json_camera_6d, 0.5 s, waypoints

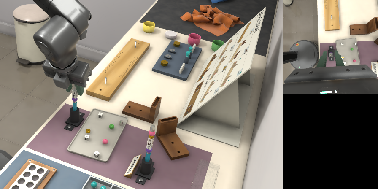R -184 -16 1025, 3 48 88, 94 27 -19, 25. Camera 1571, 11 -79 -61
{"arm": {"position": [-0.184, -0.016, 1.025], "rotation": [0.330, -0.833, 0.444, 0.943, 0.274, -0.186], "gripper": 0.025}}

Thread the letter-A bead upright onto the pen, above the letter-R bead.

{"arm": {"position": [-0.184, -0.025, 1.012], "rotation": [0.329, -0.833, 0.444, 0.944, 0.273, -0.187], "gripper": 0.025}}
